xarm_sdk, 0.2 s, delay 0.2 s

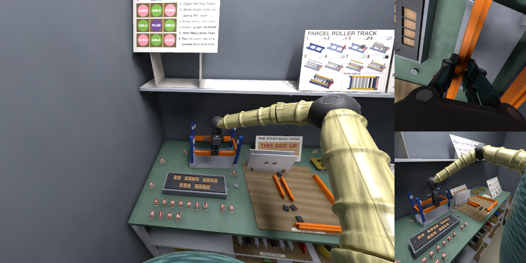R 816 -46 154, -1 1 -100, 100 8 -1, 22. Base. Camera 138 8 805, 81 8 -58, 10 -100 0
arm.set_servo_cartesian([816.2, -46.2, 153.6, -179.7, -0.4, 94.5])
arm.set_gripper_position(164)
base.move(0.0, 0.0, 0.0)

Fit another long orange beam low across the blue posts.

arm.set_servo_cartesian([816.4, -46.5, 149.4, -179.7, -0.4, 94.5])
arm.set_gripper_position(67)
